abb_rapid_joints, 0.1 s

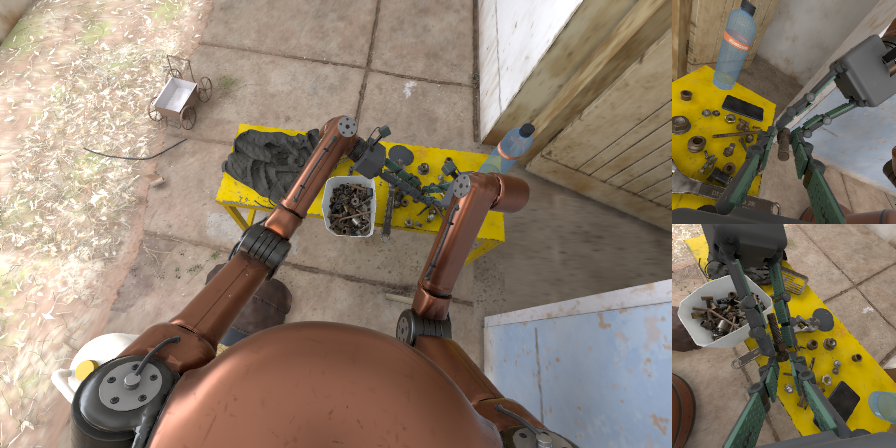R joints 42 -6 16 111 12 -111 113, 687 -186 613, 37 37 -85, 90 -35 24, 20. L joints 63 4 -9 61 76 -87 129, 702 -145 617, -22 -87 -43, -94 6 35, 31. Torso joints 157. Camera 249 8 1421, 36 5 -93, 15 -99 0
T_ROB_R: MoveAbsJ [42.2,-6.0,15.7,110.7,12.4,-110.8,112.7], vmax, fine, tool0;
T_ROB_R: g_MoveTo 19.8;
T_ROB_L: MoveAbsJ [62.5,3.8,-8.8,61.1,76.2,-87.1,129.4], vmax, fine, tool0;
T_ROB_L: g_MoveTo 31.4;
Set_torso [157.5];

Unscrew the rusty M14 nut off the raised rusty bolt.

T_ROB_R: MoveAbsJ [42.2,-6.0,15.7,110.8,12.4,-110.9,112.7], vmax, fine, tool0;
T_ROB_R: g_MoveTo 0.3;
T_ROB_L: MoveAbsJ [62.8,5.1,-11.0,60.9,78.6,-85.8,89.0], vmax, fine, tool0;
